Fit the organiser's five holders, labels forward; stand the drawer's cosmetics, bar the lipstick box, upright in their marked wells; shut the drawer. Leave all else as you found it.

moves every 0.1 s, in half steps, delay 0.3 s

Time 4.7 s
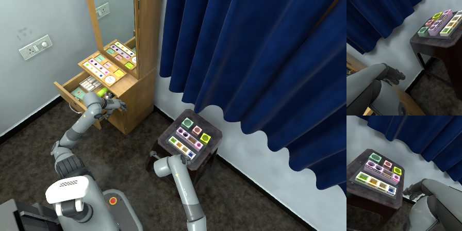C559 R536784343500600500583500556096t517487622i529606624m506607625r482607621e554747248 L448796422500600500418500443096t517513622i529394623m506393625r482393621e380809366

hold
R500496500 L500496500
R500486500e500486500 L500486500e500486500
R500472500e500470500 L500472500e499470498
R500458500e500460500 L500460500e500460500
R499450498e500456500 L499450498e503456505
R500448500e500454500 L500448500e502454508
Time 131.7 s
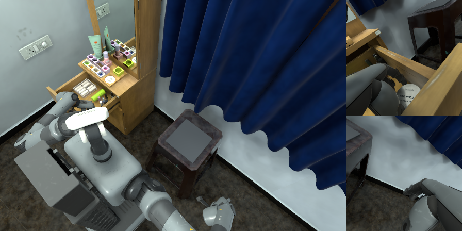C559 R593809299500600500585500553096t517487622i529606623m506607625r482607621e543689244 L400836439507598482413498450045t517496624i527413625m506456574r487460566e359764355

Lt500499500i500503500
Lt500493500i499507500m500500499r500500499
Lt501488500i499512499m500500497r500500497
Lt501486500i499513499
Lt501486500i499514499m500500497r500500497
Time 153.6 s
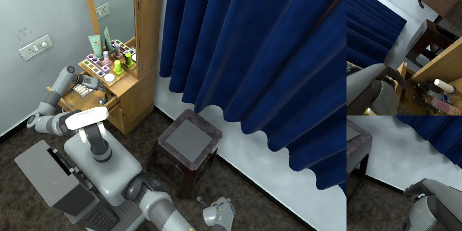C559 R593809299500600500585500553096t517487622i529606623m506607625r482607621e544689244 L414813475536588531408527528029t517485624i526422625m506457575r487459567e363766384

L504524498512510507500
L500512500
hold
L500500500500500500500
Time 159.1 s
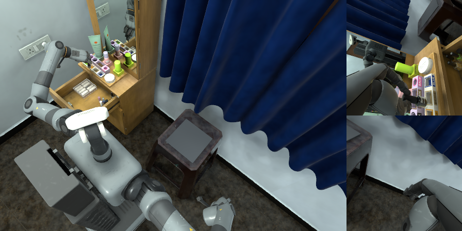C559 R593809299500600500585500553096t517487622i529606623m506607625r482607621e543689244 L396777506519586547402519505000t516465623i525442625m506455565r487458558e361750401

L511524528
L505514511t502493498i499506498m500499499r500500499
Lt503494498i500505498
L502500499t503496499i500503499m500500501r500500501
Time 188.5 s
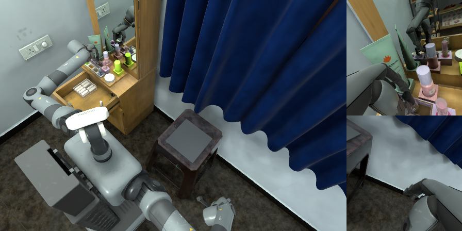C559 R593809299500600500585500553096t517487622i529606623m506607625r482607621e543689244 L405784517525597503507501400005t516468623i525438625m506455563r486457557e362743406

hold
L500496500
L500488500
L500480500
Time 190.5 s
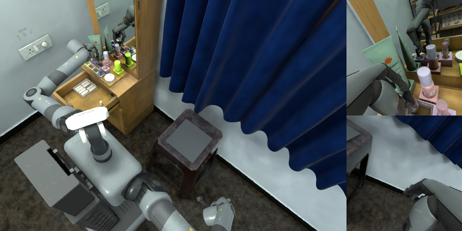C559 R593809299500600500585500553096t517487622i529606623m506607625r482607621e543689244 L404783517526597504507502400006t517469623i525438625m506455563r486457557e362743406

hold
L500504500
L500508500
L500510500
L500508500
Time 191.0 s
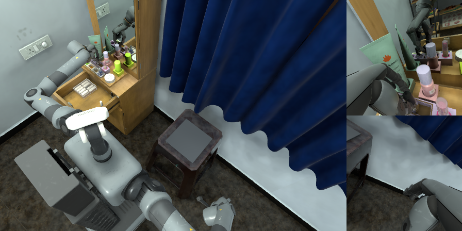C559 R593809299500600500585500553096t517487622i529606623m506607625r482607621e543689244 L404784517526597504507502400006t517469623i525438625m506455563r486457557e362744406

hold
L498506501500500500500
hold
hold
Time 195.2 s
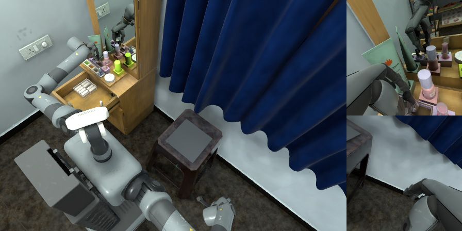C559 R593809299500600500585500553096t517487622i529606623m506607625r482607621e543689243 L405780518525597500507498400006t517469624i525438625m506455563r486457557e362741408

hold
hold
L498506501
L498510501
L498510501
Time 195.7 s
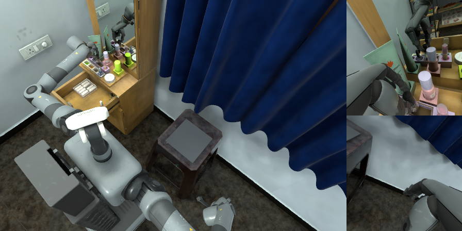C559 R593809299500600500585500553096t517487622i529606623m506607625r482607621e543689243 L405779518525597500507498400006t517469624i525438625m506455563r486457557e362740408

L497510499502500499500
L499512498
L500512500
L500516500
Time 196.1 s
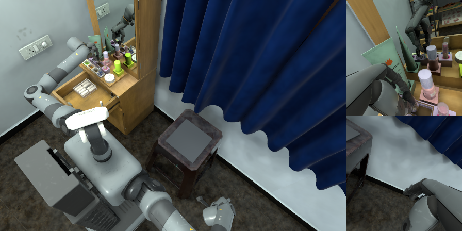C559 R593809299500600500585500553096t517487622i529606623m506607625r482607621e543689244 L404781518525597500507498400006t517469624i525438625m506455563r486457557e362741408

L498520501
L498520501
L498514501
hold
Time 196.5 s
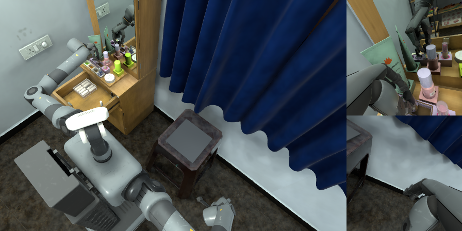C559 R593809299500600500585500553096t517487622i529606623m506607625r482607621e543689244 L405782518526597501506499400005t517469624i525439625m506455563r486457557e362742408

hold
hold
hold
hold
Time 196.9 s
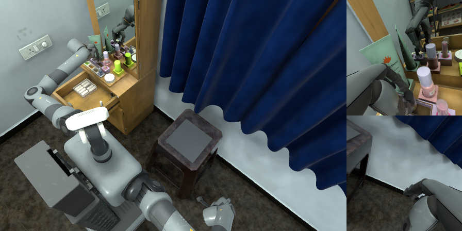C559 R593809299500600500585500553096t517487622i529606623m506607625r482607621e543689244 L405783518526597501506500400005t517469624i525439624m506455563r486457557e362743407

Lt500492497
hold
L498506501
L498498501
L498490501
L500484500e496484502
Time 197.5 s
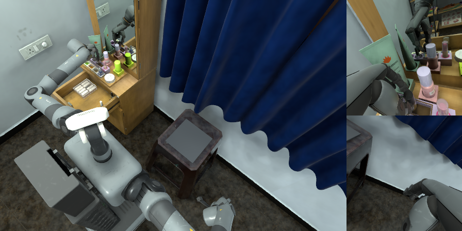C559 R593809299500600500585500553096t517487622i529606623m506607625r482607621e543689244 L405783518526597501506499400005t516469623i525439624m506455563r486457557e362743407

L500482500e496484502
Le499496498
L500496500t503492499
hold
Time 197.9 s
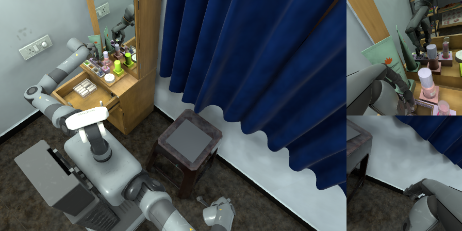C559 R593809299500600500585500553096t517487622i529606623m506607625r482607621e543689244 L404781518526597501507499400005t515469623i525439625m506455563r486457557e362740408

hold
hold
hold
L503500496499496498500
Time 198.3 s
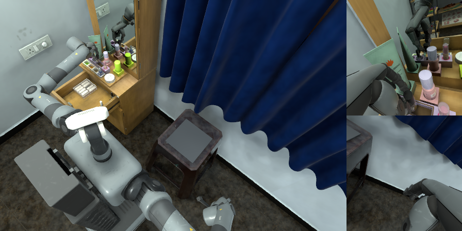C559 R593809299500600500585500553096t517487622i529606623m506607625r482607621e544689243 L404780518526597501507499400005t516469623i525439625m506455563r486457557e362740408

L505500493498490496500
L508502489496484493500
L512502488495478489500
L513502485497476488500
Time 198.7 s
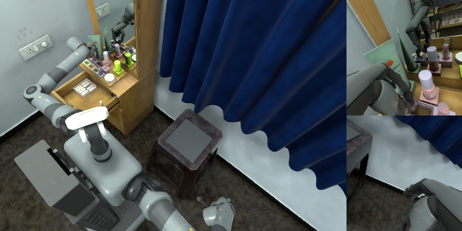C559 R593809299500600500585500553096t517487622i529606623m506607625r482607621e544689243 L404780518526596501508499400005t516468624i525439625m506455563r486457557e362741408

L514502484497478490500
L512504488496482491500
L507504492496488493500
L505502496498494496500
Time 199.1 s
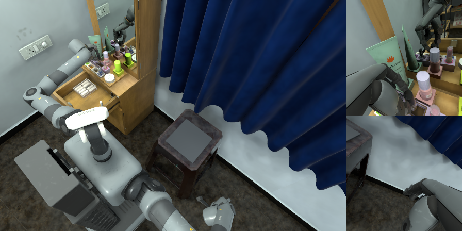C559 R593809299500600500585500553096t517487622i529606623m506607625r482607621e544689243 L407780515533594503522495403005t516468624i525439625m506455563r486457557e361743406

L501500497
hold
hold
L500502500
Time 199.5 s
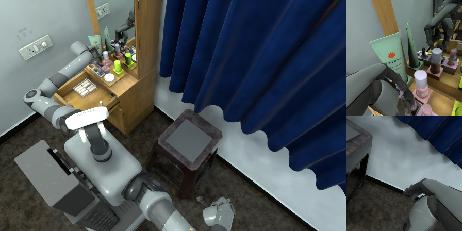C559 R593809299500600500585500553096t517487622i529606623m506607625r482607621e544689243 L409781513537593504532492406005t516468624i525439625m506455563r486457557e361745405

L500504500501500497500
L499506498
L499510498
L500512500
L500514500
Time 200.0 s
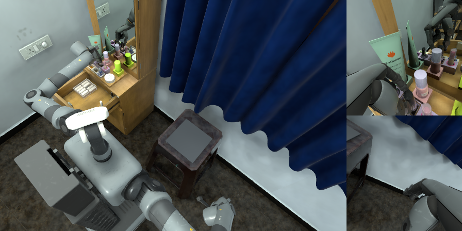C559 R593809299500600500585500553096t517487622i529606623m506607625r482607621e544689243 L409782513538592505532492405005t516468624i525439625m506455563r486457557e361746404

L500516500
L500516500
L500510500
hold
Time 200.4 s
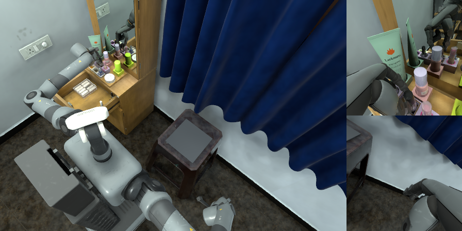C559 R593809299500600500585500553096t517487622i529606623m506607625r482607621e544689243 L409784513538592505531492405005t516468624i525439625m506455563r486457557e361746404

hold
Lt501496499i500503499
Lt499500500i500501500
Lt500501500i500499500
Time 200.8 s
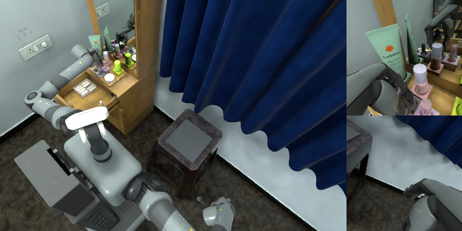C559 R593809299500600500585500553096t517487622i529606623m506607625r482607621e544689243 L409786513538592505531492405005t516469624i525439625m506455563r486457557e362747404

Lt500502500i500498500
Lt500502500i500498500
Lt500503500i500497500
Lt500505500i500496500m500501504r500501504
Lt501504500m500501507r500502506
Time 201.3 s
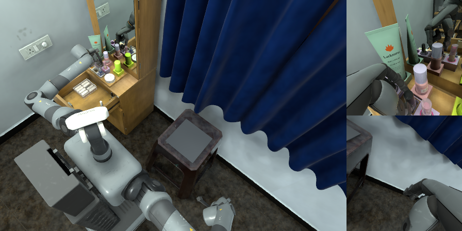C559 R593809299500600500585500553096t517487622i529606623m506607625r482607621e544689243 L409786513538592505531492405008t516470624i525437625m506455563r486457557e362747404

Lm500501509r500503507
Lm500500506r500501505
L494492501m500500505r500500504
L484478499
L471474487501500502500r500500502e485488483
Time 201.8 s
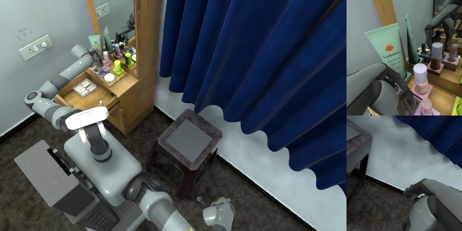C559 R593809299500600500585500553096t517487622i529606623m506607625r482607621e544689243 L409786513538592505531492405014t517475624i525433625m506457571r487460563e362747404

L463482465500498504500e475492463
L465504442500496504500
L476530425500496504500
L488550417500496504500
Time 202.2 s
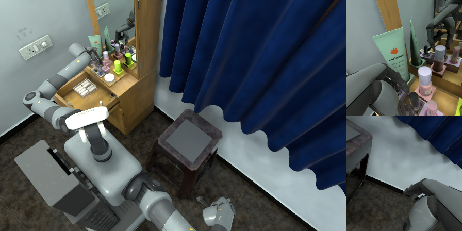C559 R593809299500600500585500553096t517487622i529606623m506607625r482607621e544689243 L406783512538592505532492405014t517475624i525433625m506457575r487460566e360746402

L498558414498496505500
L507558414498496505500
L513558413498496505500e492516430
L519558417501496506500e497516435
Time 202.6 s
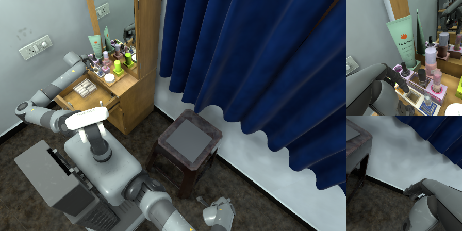C559 R593809299500600500585500553096t517487622i529606623m506607625r482607621e544689244 L400788497534594506535494406014t517475624i525433625m506457575r487460566e355750387

L527558420499494507500e503520443
L536558424499494507500e510524453
L542556431499494507500e512526461
L538550441498496505500
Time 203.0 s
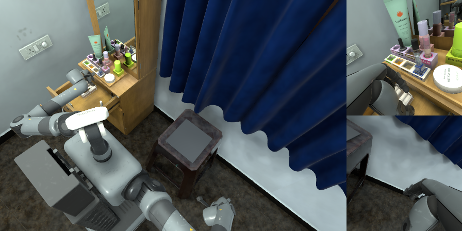C559 R593809299500600500585500553096t517487622i529606623m506607625r482607621e544689244 L403801478530595507538495408014t517475624i525433625m506457575r487460566e353754371

L528542457499498503500
L519528475
L508512489
hold
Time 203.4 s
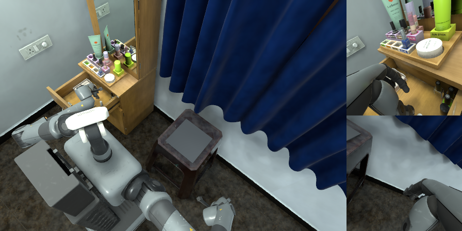C559 R593809299500600500585500553096t517487622i529606623m506607625r482607621e543689244 L412814461524597508542497409014t517475624i525433625m506457575r487460566e356761361

hold
hold
hold
L498500501
L498502501501498502500
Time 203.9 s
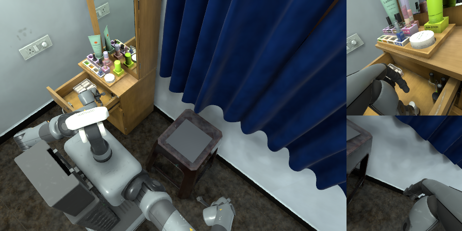C559 R593809299500600500585500553096t517487622i529606623m506607625r482607621e543689244 L413816459524597508542497409014t517475624i525433625m506457575r487460566e357762360

hold
L500500500
hold
L500502500t500499500
L501512497498500501500
L505524496
L505528497498502501500
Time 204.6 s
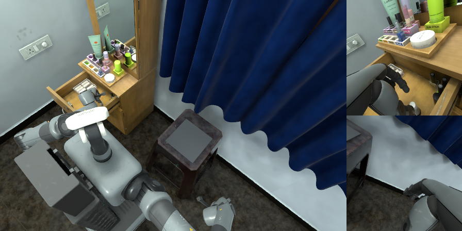C559 R593809299500600500585500553096t517487622i529606623m506607625r482607621e543689244 L413816459523597509543498410014t517475624i525433625m506457575r487460566e357762360

L504526498
L502524499e502504504
L500520500
L498512501
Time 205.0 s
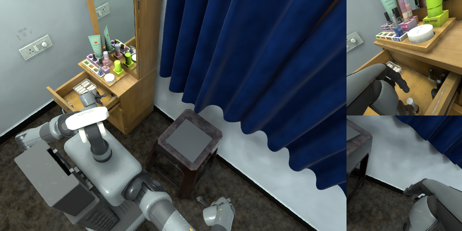C559 R593809299500600500585500553096t517487622i529606623m506607625r482607621e543689244 L414821459523597507542497409013t517474624i525433625m506457575r487460566e358764361

L500504500
hold
hold
Lt500497500i500502500
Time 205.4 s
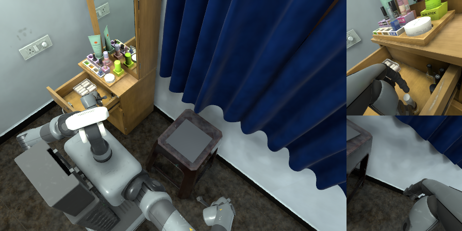C559 R593809299500600500585500553096t517487622i529606623m506607625r482607621e543689244 L414825459523597507542497409013t517474624i525433625m506457575r487460566e359765361

Lt500494500i500505500
hold
Lt500495500i500505500
Lt500495500i500505500
Lt500495500i500505500
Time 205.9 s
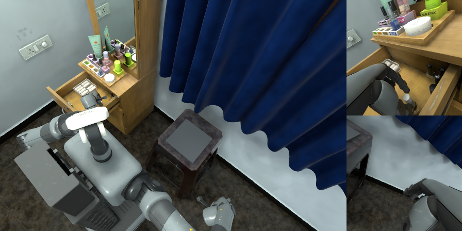C559 R593809299500600500585500553096t517487622i529606623m506607625r482607621e543689244 L414825459523597507542497409008t517471624i525436625m506457575r487460566e359765361

Lt500497500i500505500
Lt501496499i500504499
Lt501492497i500507497m500500497r500500497
Lt501491497
